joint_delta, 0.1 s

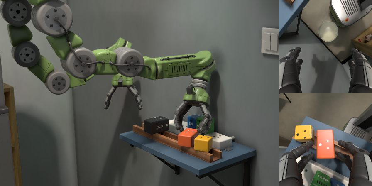R joints 7 28 44 18 100 149 -13, 531 -327 75, -42 -26 -87, -53 85 0, 65, tips 19 -39 146, 18 41 146, -18 41 146, -18 -40 146. L joints -9 7 23 88 105 165 77, 502 130 62, 0 0 -100, -80 60 0, 126, tips 18 74 147, 18 -74 147, -18 -74 147, -18 74 147. Torso joints 707. Base. Camera -418 -1612 614, 48 84 -25, 86 -50 -2

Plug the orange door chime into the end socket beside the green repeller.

R500504463525519479520483t500505500i500492500m500492499r500508499 L500500500500500500500500 B500500500
